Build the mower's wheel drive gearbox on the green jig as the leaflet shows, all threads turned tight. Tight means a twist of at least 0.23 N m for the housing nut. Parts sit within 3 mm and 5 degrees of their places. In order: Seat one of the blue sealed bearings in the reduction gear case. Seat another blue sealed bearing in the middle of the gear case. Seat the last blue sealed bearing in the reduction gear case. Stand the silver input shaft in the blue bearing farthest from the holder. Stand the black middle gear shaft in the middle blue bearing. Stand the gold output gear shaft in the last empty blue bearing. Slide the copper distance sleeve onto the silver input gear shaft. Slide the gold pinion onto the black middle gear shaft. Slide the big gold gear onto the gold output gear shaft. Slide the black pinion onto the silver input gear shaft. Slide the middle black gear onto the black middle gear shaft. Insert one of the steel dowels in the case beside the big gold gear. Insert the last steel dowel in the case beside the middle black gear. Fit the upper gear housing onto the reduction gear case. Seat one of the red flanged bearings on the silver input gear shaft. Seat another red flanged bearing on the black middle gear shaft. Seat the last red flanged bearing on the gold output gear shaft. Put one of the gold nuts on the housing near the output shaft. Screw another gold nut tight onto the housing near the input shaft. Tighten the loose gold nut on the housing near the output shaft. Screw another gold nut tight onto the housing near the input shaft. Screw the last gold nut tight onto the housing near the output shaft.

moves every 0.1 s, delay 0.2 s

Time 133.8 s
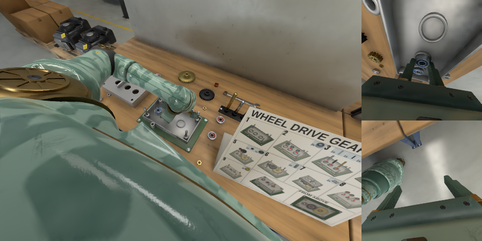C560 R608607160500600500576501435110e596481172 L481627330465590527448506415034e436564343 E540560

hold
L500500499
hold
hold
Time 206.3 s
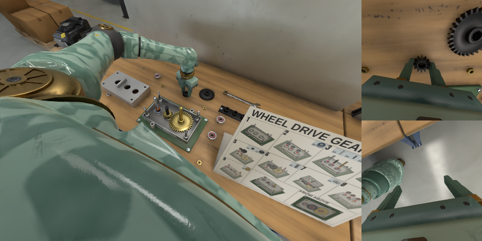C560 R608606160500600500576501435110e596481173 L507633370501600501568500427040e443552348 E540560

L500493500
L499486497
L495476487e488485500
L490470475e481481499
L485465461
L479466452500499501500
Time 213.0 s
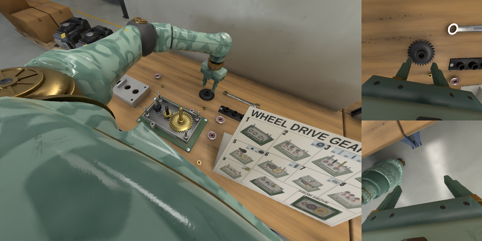C560 R608607160499600500576501435110e596481172 L537621369500600499569500427050e470548347 E540560

hold
hold
L499504501
L498510501
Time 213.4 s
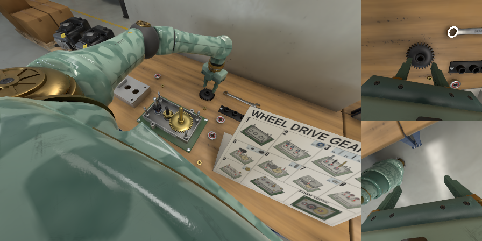C560 R608607160500600500576501435110e596481172 L538623369500600500569500427050e472550347 E540560

L498516501
L498519501
L499517501
L499511500
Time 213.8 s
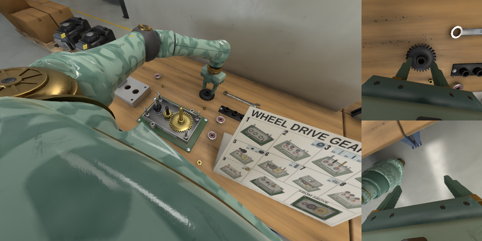C560 R608607160500600500576501435110e596481172 L537628370500600500569500427050e472552346 E540560

L499505500
hold
hold
L500500500501500500460
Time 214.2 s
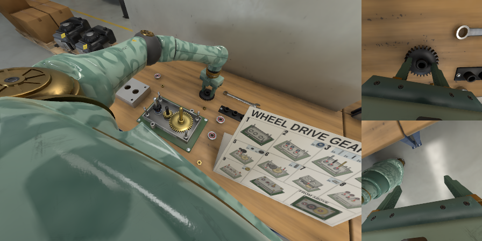C560 R608607160500600500576501435110e596481172 L537632370500600500568500427050e473555345 E540560

L500500500501500500460
L500499500500500500460
L500499499500500500490
L500499499500500500490
L500499500500500500490
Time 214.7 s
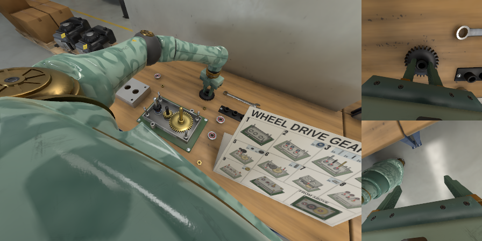C560 R608607160499600500576501435110e596481172 L537632370500600501568500427029e473555345 E540560

hold
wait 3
L500493500e500493502
L498486498
L489476492
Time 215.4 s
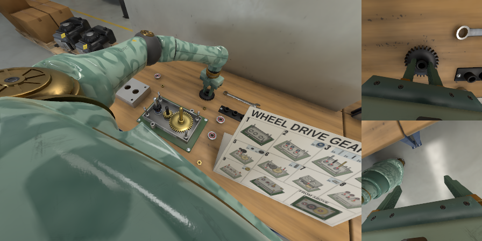C560 R608607160500600500576501435110e596481172 L537632370500600501568500427029e473555345 E540560

L477468483
L465465474
L457467467
L452469464
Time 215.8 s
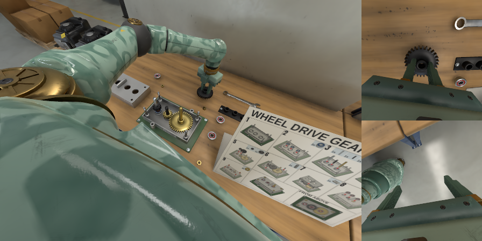C560 R608606160499600500576501435110e596481172 L531622365501600501569500427029e466549348 E540560

L451469463500499501500
L451469463
L451470463
L451471463499499500500
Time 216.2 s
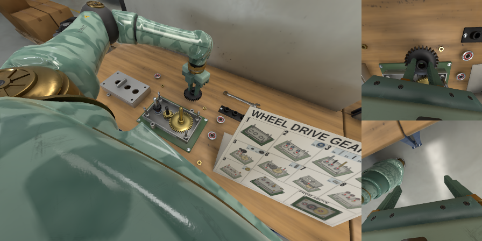C560 R608606160499600500576501435110e596481172 L512610351500600501569501428029e444541349 E540560

L452474463
L456484466
L464495472
L477504482
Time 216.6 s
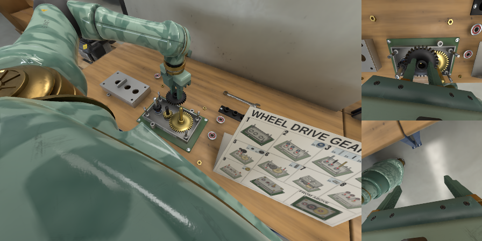C560 R608606160500600500576501435110e596481172 L492599336501600501570500428029e423535344 E540560

L489509491
L497507497
hold
hold
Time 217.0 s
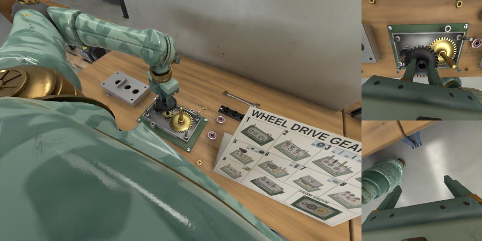C560 R608606160500600500576501435110e596481172 L484602329500600500570500428029e413536340 E540560

hold
L500501500
L500504500
L500506499500499500500
L500506499
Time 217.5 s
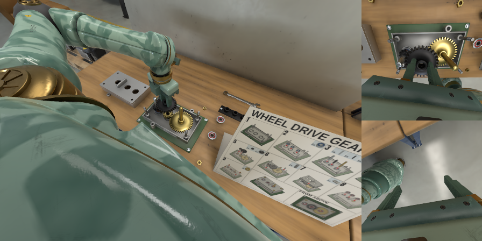C560 R608606160500600500576501435110e596481172 L484603329500600500570500428029e413537340 E540560

L499506499
L499505500
L500503499
L500500499
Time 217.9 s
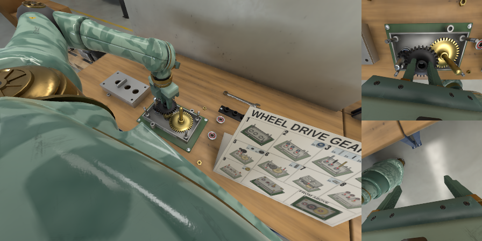C560 R608606160500600500576501435110e596481172 L484606329500600500570500429029e414538340 E540560

hold
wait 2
L500502500
L500507500
L500512499
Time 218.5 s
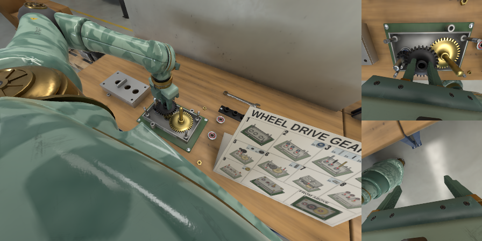C560 R608606160500600500576501435110e596481172 L484607329500600500570500429029e414538340 E540560

L501514499
L501511499
L500508499
hold
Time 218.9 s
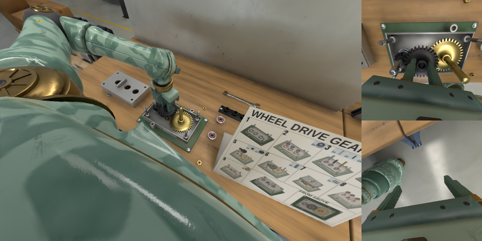C560 R608606160500600500576501435110e596481172 L484612329500600500570500429029e415540340 E540560

hold
hold
L500502499
L500505499
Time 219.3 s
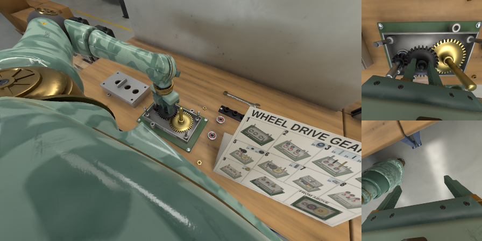C560 R608606160500600500576501435110e596481172 L484615329500600500570500429029e416541341 E540560

L500507499
L500505500
L500503499
hold
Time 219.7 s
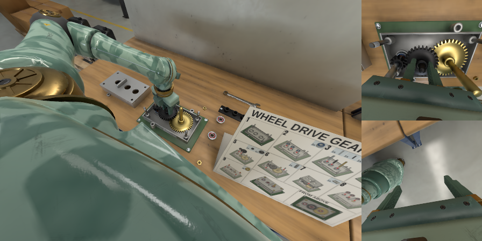C560 R608606160500600500576501435110e596481172 L484618329500600500570500429029e416542341 E540560

hold
L500501500500500500511
hold
hold
hold
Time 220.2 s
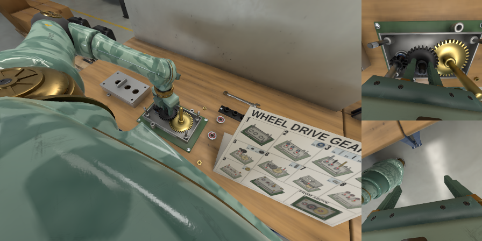C560 R608606160500600500576501435110e596481172 L484618329500600501570500429031e416543341 E540560

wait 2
L500494499e500493501
L501488500e501491501
L509481506e506493503
L519477513e515492508
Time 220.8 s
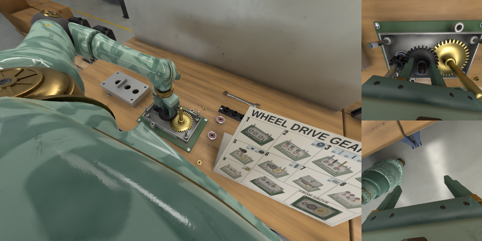C560 R608606160500600500576501435110e596481172 L484617329500600501570500429040e416541341 E540560

L532478522e528492513
L541481529
L542484528
L536488523
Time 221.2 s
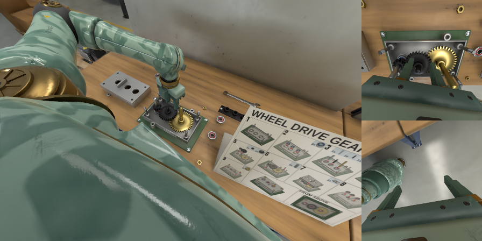C560 R608606160500600500576501435110e596481173 L491609334500600501570500429040e422538344 E540560

L524495515
L513501509
L504503504
hold
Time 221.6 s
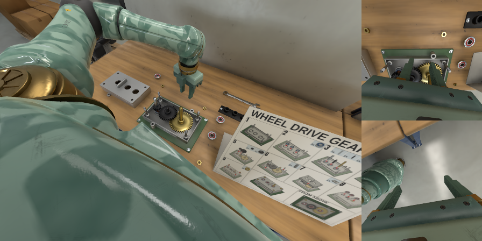C560 R608607160499600500576501435110e596481172 L506605344500600500570500429040e436537349 E540560

L500500500
hold
B500500499
B501499490
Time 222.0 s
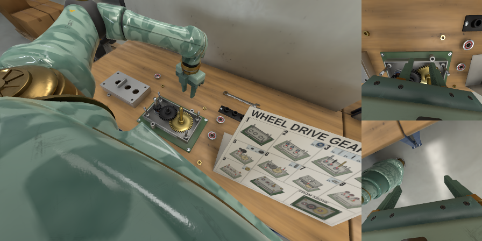C560 R608607160500600500576501435110e596481172 L508606345500600501570500429040e437537349 E540560

B503497473
B505495455
B506494442
B507493436
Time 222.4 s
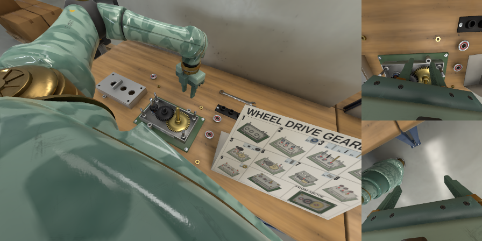C560 R608606160500600500576500435110e597481174 L508606345501600501570500429040e435537348 E540560

B507493438
B506494448
B504496464
B501498483
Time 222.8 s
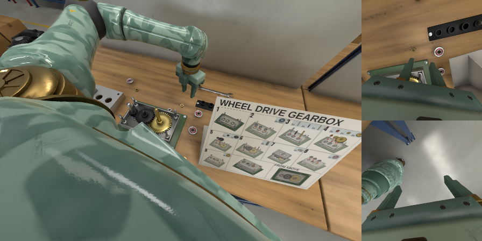C560 R608607160499600500576501435110e597481174 L508606345500600501570500429040e434537348 E540560

hold
hold
hold
hold
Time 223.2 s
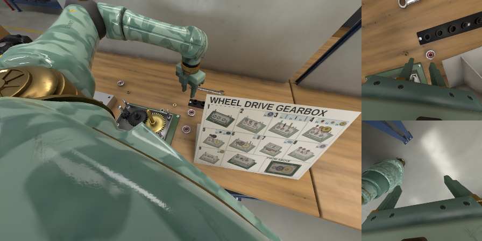C560 R608607160500600501576501435110e596481172 L508606345500600501570500429040e438537349 E540560

hold
hold
L503496500500501500500
L509493500
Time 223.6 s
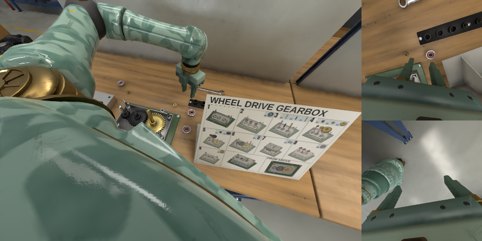C560 R608607160499600500576501435110e596481172 L508606345500600501570500429040e437537349 E540560

L522497499500503500500
L536506498500506500488
L549514498500509500500
L556518498500511500500
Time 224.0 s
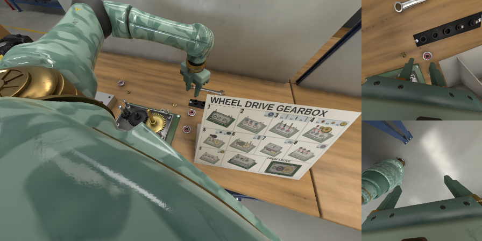C560 R608607160500600500576501435110e596481172 L514605345500600500568500427039e442537350 E540560

L560520498500512500500
L559521498500512499500
L552520498500510499500
L542518498500507499500
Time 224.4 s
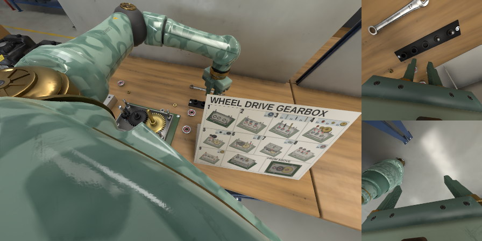C560 R608607160500600500576501435110e596481172 L537613344499600500556500417028e464541349 E540560

L527515499501504499500
L513512499501503499500
L504507500
hold
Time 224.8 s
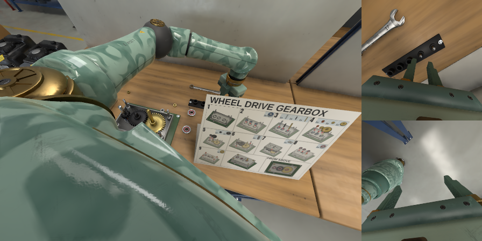C560 R608607160499600500576501435110e596481172 L552620344499600500548500412028e482548344 E540560

hold
hold
L499504502
L498510503
L497517503
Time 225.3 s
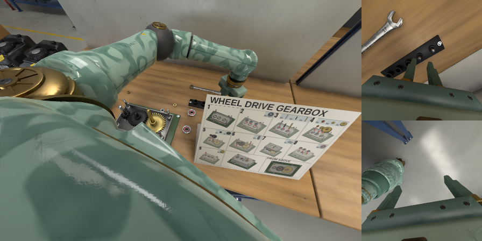C560 R608607160500600500576501435110e596481172 L553621344500600500547500412028e483549343 E540560

L498521502
L499518502500500499500
L500512500
L500505500
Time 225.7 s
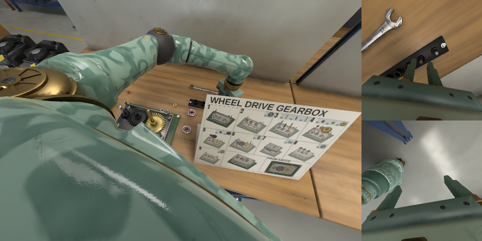C560 R608607160499600500576501435110e596481172 L552627345500600500547500412028e483553342 E540560

hold
hold
L500500500500500500472
hold
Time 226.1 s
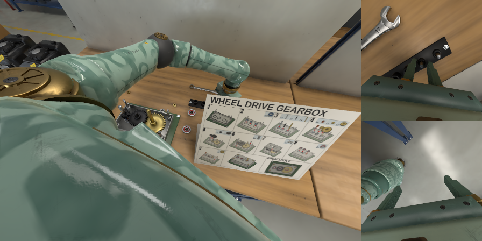C560 R608607160500600500576501435110e596481172 L552631345501600500547500412028e483555342 E540560

hold
L499499499
hold
hold
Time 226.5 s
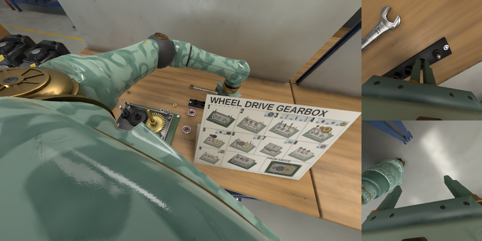C560 R608607160500600500576501435110e596481172 L552631345501600500547500412008e483555341 E540560

hold
L500493500
L498485500
L489473499
L477466497
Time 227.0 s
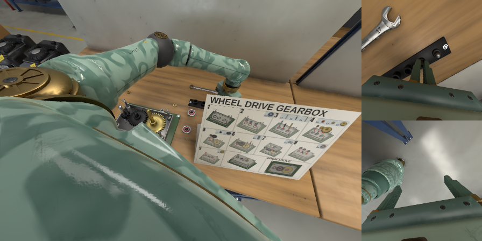C560 R608607160499600500576501435110e596481172 L552629345501600500547500412008e483555342 E540560

L457470495
L441480493
L432489491499499501500
L430494491
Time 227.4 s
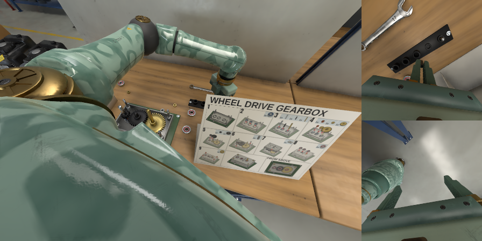C560 R608607160499600500576501435110e596481172 L539617344501600501547500412008e472547347 E540560

L430497491500499501500
L430498490
L429498490
L430498491
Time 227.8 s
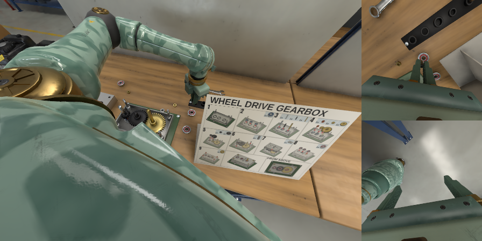C560 R608607160499600500576501435110e596481172 L508615339501600501548500412008e438543348 E540560

L437499491
L448501492
L465505495499499500500
L480508498
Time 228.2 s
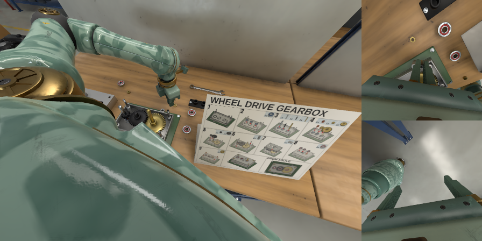C560 R608607160500600500576501435110e597481172 L485614336501600501548500412008e417542342 E540560

L491506499
hold
hold
L500500500
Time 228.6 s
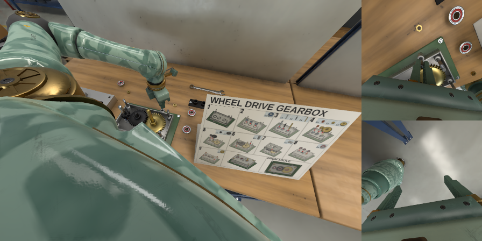C560 R608607160500600500576501435110e596481172 L477616335502600500549499413008e407541336 E540560

L500501500
L499504500500500501500
L498508500
L498509501
L499509500
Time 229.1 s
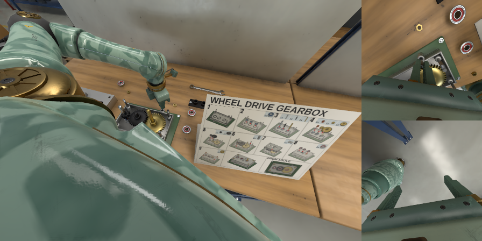C560 R608607160500600500576501435110e596481172 L477618335501600500549500413008e408541336 E540560

L500508500501500500500
L500507500
L500504500
hold
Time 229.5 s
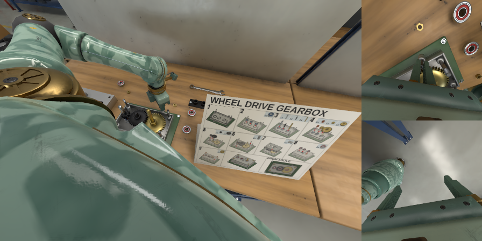C560 R608607160500600500576501435110e596481172 L476621336500600501549501413008e408542336 E540560

hold
L500504500
L500506500
L500506499
L500505499499500500512
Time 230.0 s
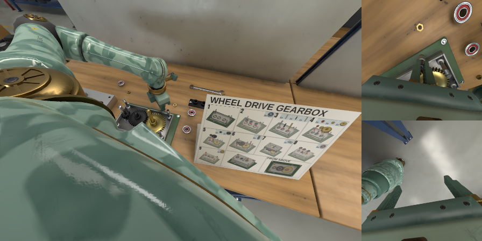C560 R608607160500600500576501435110e596481173 L477622336500600501549501413008e409543337 E540560

hold
L500504500
hold
L500498500
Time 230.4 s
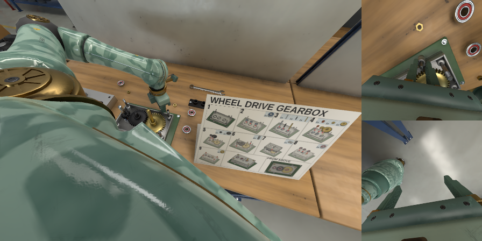C560 R608607160500600500576501435110e596481172 L477623335500600500549500413020e409543337 E540560

L500493500
L499489500
L499486500
L500487500
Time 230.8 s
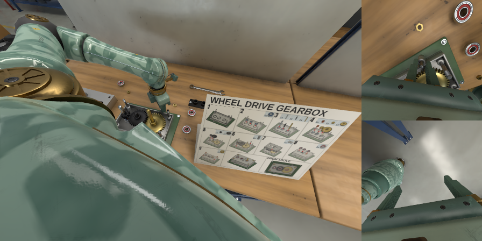C560 R608607160500600500576501435110e596481172 L476622336500600500549500413020e409543337 E540560

L500492500
hold
hold
L500500499500500500480
